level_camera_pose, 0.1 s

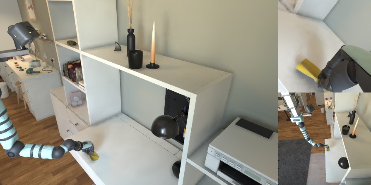R -374 1019 1036, 14 98 12, 50 -17 85, 0, tips 14 37 126, 21 49 125, 5 48 125, -11 47 122, -28 48 110. Base. Camera 1056, 0 45 89, 100 0 0
R407755509514598512550483585000t500500500i500500500m500500500r500500500l500500500 B500500500

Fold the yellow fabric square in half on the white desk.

R409750511523597508546482587000t502515495i499495498m500497498
